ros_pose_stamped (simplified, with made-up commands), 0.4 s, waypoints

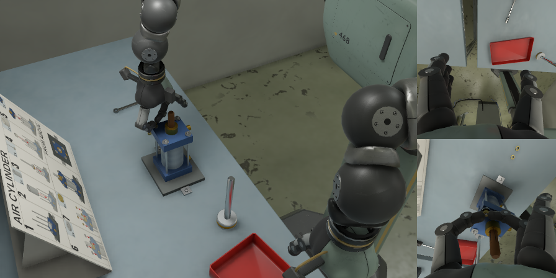R 549 -195 157, 0 0 -100, -86 -51 0, 4, tips 0 -12 129, 23 93 137, 0 10 131, -23 96 135. L 536 401 341, 0 0 -100, 0 -100 0, 126, tips 0 76 145, 23 -74 147, 0 -74 147, -23 -74 147. Base. Camera 866 606 996, -35 -60 -72, -88 47 4
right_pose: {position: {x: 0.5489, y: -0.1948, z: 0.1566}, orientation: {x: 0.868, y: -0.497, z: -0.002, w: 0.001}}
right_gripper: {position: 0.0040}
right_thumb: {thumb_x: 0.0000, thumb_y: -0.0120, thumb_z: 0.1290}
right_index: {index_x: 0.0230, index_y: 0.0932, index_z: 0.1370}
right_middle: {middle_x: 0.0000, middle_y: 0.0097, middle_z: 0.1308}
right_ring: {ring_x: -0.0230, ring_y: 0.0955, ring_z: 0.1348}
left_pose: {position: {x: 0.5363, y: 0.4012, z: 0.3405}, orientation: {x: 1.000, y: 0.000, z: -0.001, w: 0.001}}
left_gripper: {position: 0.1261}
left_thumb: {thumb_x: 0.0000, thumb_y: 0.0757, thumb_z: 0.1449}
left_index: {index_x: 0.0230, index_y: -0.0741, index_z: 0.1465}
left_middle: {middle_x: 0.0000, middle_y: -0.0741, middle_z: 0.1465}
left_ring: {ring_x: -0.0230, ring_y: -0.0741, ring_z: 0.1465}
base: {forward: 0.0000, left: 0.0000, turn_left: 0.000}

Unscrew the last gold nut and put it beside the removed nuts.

right_pose: {position: {x: 0.5492, y: -0.1940, z: 0.1558}, orientation: {x: 0.993, y: -0.119, z: -0.001, w: -0.001}}
right_gripper: {position: 0.0000}
right_thumb: {thumb_x: 0.0000, thumb_y: -0.0065, thumb_z: 0.1255}
right_index: {index_x: 0.0230, index_y: 0.0914, index_z: 0.1381}
right_middle: {middle_x: 0.0000, middle_y: -0.0008, middle_z: 0.1247}
right_ring: {ring_x: -0.0230, ring_y: 0.0867, ring_z: 0.1411}
left_pose: {position: {x: 0.5365, y: 0.4010, z: 0.3404}, orientation: {x: 1.000, y: 0.000, z: -0.001, w: 0.001}}
base: {forward: 0.0000, left: 0.0001, turn_left: 0.000}
